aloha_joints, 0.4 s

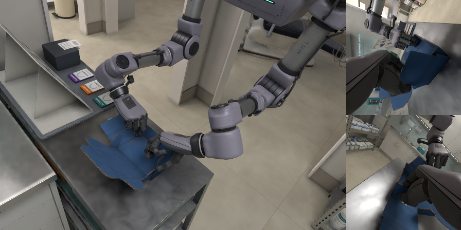R joints 6 -6 92 44 -96 -89, 406 -79 32, 4 23 -97, -8 97 23, 0, tips 15 40 123, 21 52 125, 5 54 125, -12 43 55, -28 40 51. L joints 0 -9 106 42 -77 -103, 475 82 91, 56 -18 -81, 6 98 -18, 31, tips 15 -24 125, 23 -70 125, 5 -70 125, -11 -40 66, -27 -37 60. Torso joints 658. Base. Camera 815 372 697, -58 -45 -68, -71 69 15
[-0.008, -0.149, 1.859, 0.727, -1.351, -1.798, 0.32, 0.015, -0.024, 0.125, 0.023, -0.070, 0.125, 0.005, -0.070, 0.125, -0.011, -0.040, 0.066, -0.027, -0.037, 0.060, 0.104, -0.107, 1.607, 0.775, -1.683, -1.550, 0.00, 0.015, 0.040, 0.123, 0.021, 0.052, 0.125, 0.005, 0.054, 0.125, -0.012, 0.043, 0.055, -0.028, 0.040, 0.051, 0.658, 0.000, 0.000, 0.000]

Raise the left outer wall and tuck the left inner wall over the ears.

[0.011, -0.100, 1.939, 0.762, -1.426, -1.718, 0.31, 0.015, -0.025, 0.124, 0.023, -0.070, 0.125, 0.005, -0.070, 0.125, -0.011, -0.040, 0.066, -0.027, -0.038, 0.060, 0.103, -0.105, 1.604, 0.777, -1.680, -1.555, 0.00, 0.016, 0.051, 0.119, 0.020, 0.042, 0.121, 0.005, 0.050, 0.123, -0.012, 0.043, 0.055, -0.028, 0.040, 0.051, 0.658, 0.000, 0.000, 0.000]
